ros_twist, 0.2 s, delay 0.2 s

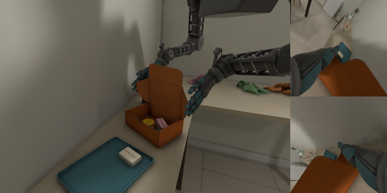R 327 39 195, 0 95 -30, 89 -13 -43, 31, tips 56 104 74, 28 146 94, 4 154 102, -17 145 97. L 241 171 194, 87 -39 -31, -24 -87 44, 30, tips 56 -104 74, 27 -145 95, 4 -153 102, -18 -145 97. Base. Camera 454 733 419, -12 -91 -40, -99 13 0

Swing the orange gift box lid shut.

right_twist: {linear: {x: -0.008, y: 0.070, z: -0.010}, angular: {x: 0.21, y: -0.14, z: 0.09}}
right_gripper: {position: 0.032}
right_thumb: {thumb_x: 0.000, thumb_y: 0.000, thumb_z: 0.000}
right_index: {index_x: 0.000, index_y: 0.004, index_z: 0.000}
right_middle: {middle_x: 0.000, middle_y: 0.000, middle_z: 0.000}
right_ring: {ring_x: 0.000, ring_y: 0.000, ring_z: 0.000}
left_twist: {linear: {x: 0.064, y: -0.036, z: -0.009}, angular: {x: 0.04, y: -0.26, z: -0.12}}
left_gripper: {position: 0.028}
left_thumb: {thumb_x: 0.000, thumb_y: 0.000, thumb_z: 0.000}
left_index: {index_x: 0.001, index_y: -0.006, index_z: -0.005}
left_middle: {middle_x: 0.002, middle_y: -0.007, middle_z: -0.002}
left_ring: {ring_x: 0.007, ring_y: 0.007, ring_z: 0.004}
cmd_vel: {linear: {x: 0.000, y: 0.000}, angular: {z: 0.00}}
